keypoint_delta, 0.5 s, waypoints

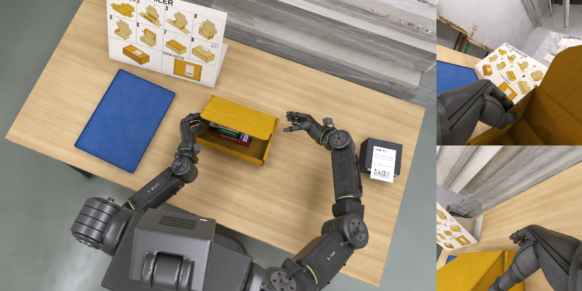R 246 1246 444, -96 26 12, 25 58 77, 81, tips 12 -10 103, 18 90 104, 4 89 105, -10 90 102, -23 85 87. L -42 1229 457, 67 27 69, 72 0 -69, 0, tips 12 -30 104, 17 -43 106, 3 -42 104, -10 -44 102, -23 -44 91. Base. Camera 2165, 1 96 28, 100 -1 0

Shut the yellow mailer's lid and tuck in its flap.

R447519542508464478479476476t500501500i500500500m500500500r500500500l499503498 L501501500498501502505501496t500489496i499509497m501504498r500500500l500500501 B500500500
